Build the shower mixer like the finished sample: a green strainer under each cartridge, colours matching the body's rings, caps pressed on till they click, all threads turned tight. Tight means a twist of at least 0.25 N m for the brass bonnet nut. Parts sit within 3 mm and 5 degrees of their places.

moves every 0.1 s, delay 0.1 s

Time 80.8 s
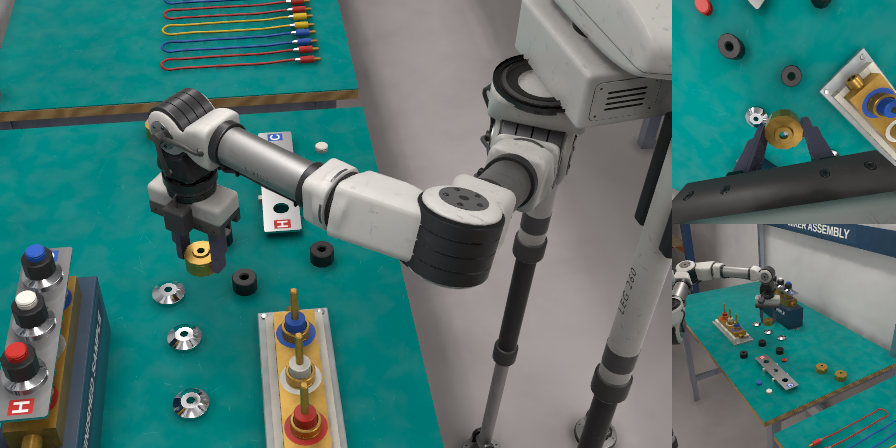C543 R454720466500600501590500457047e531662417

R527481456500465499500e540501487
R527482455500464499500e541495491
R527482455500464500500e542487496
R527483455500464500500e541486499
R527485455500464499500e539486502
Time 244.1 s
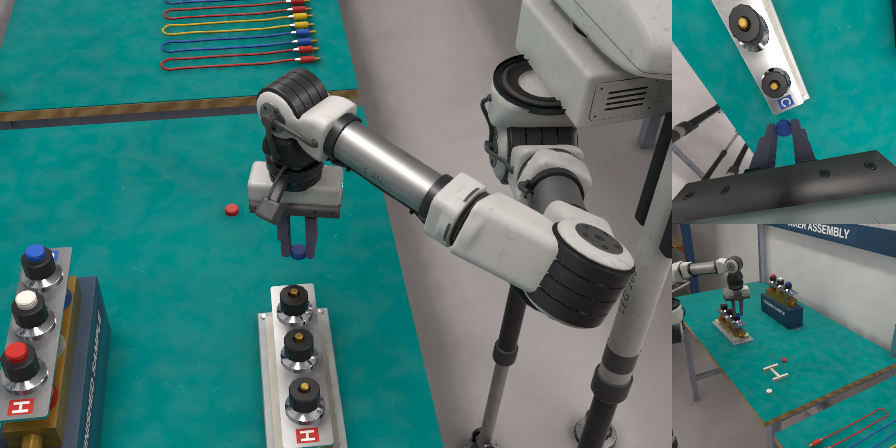C543 R486707456500600501401500511020e559667408

R496502471e514492502
R498504484e510490503
R499504494
hold
R500500500
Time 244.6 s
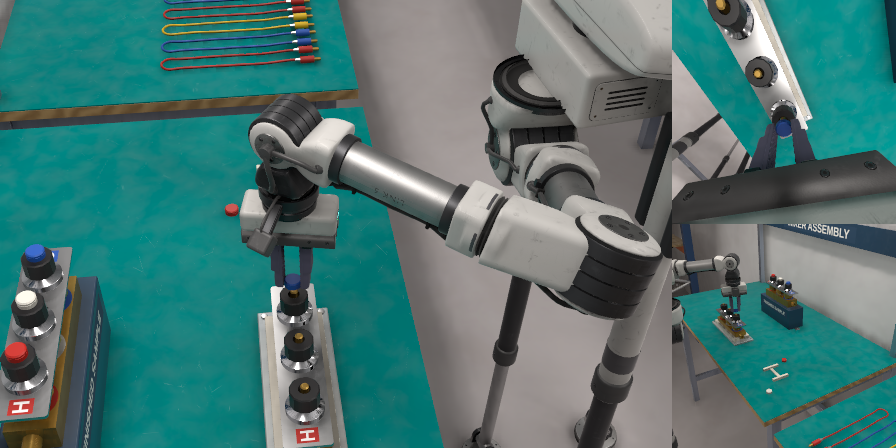C543 R484708445500600500401500511020e566665408

hold
R500500500
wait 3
R500504501500501500500
R500508501
R500510500
R501509500
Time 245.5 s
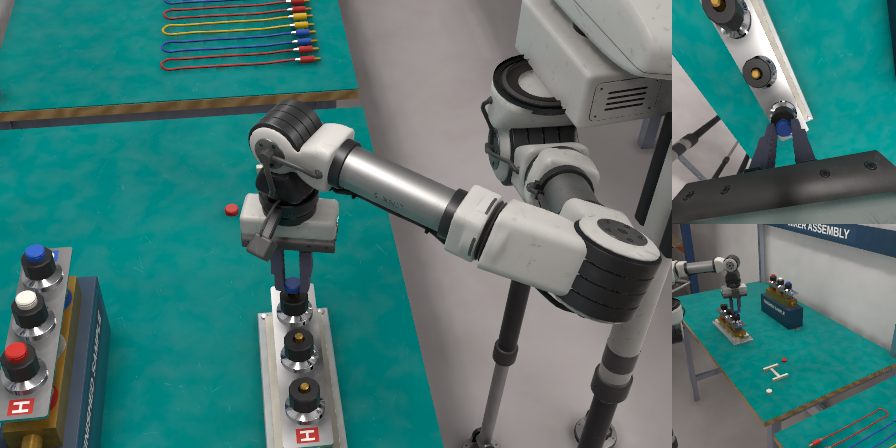C543 R484710446500600500401500512020e566666408

R501508500
R500510500
R499510500
R499512500
hold
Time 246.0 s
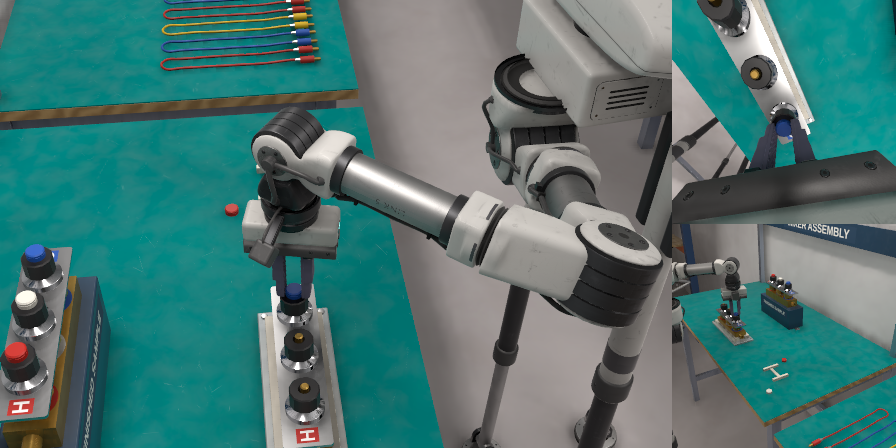C543 R485712445499600500401499512021e566667408

hold
hold
R499504500
R499499501
R499498501
hold
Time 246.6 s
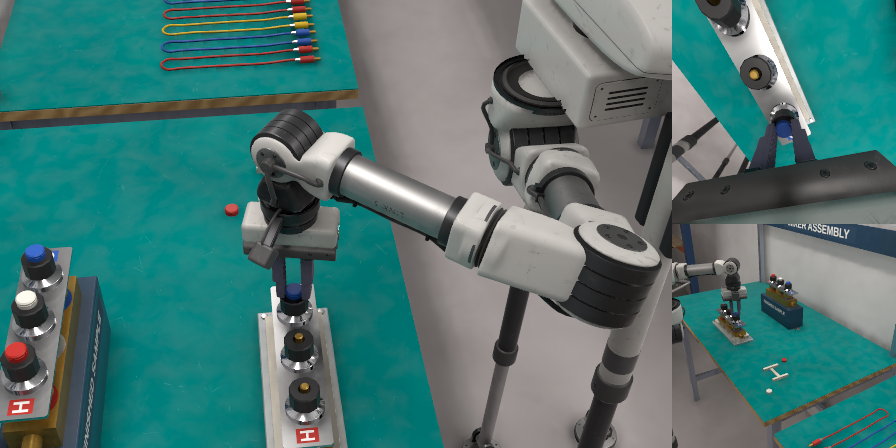C543 R485713445500600500401500512020e566667408

hold
R500500500500500500500
hold
hold
hold
R500500501500500500510
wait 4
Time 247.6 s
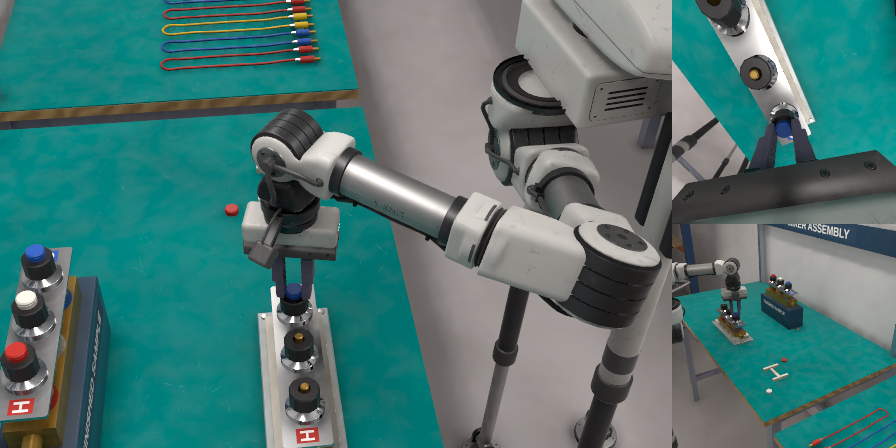C543 R485713446500600500401500512029e566667408

hold
R500498500
R500492501
R500488506
R500489518
R502494531501501500509
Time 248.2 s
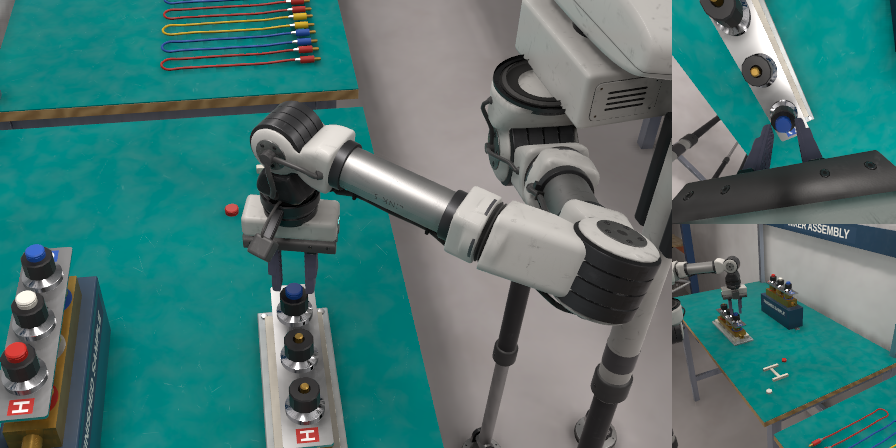C543 R485710447500600500401500512030e565666408

R503500543
R504505550500500500500
R504508552
R504509552
R504511552501500500490e461503507
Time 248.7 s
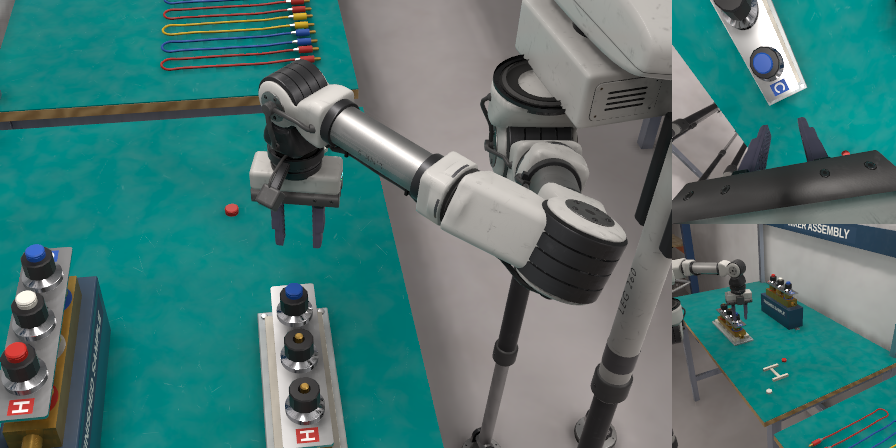C543 R486711469500600500401500512039e555660411

R504512552e456506509
R503513551e456500514
R503513551500500500510e453499518
R504514551e449506521
R504514552501501500510e447513524
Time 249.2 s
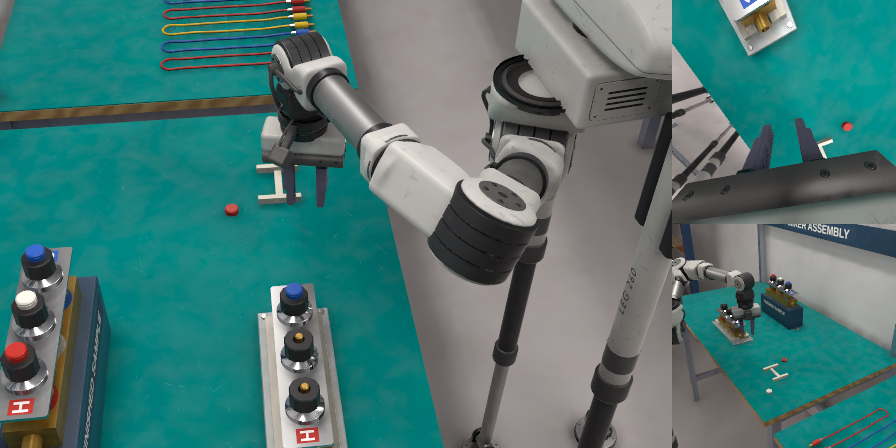C543 R488717496500600500401500512029e532660417

R504515551e450507530
R504515551e454499536
R504515551
R504516551e458503543
R504516550e457516544
